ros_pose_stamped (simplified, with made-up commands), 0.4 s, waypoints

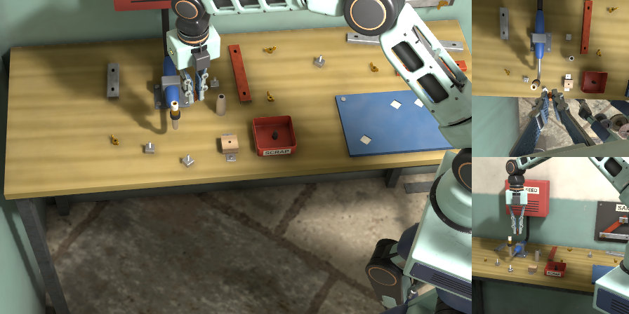R 644 -46 998, -2 1 -100, -67 -74 1, 10. Camera 192 936 2342, 19 -53 -83, -92 -39 4
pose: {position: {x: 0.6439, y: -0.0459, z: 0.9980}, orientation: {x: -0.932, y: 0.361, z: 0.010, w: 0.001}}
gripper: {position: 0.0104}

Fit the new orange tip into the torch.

pose: {position: {x: 0.6848, y: -0.0325, z: 0.9938}, orientation: {x: -0.943, y: 0.332, z: 0.005, w: 0.000}}
gripper: {position: 0.0000}
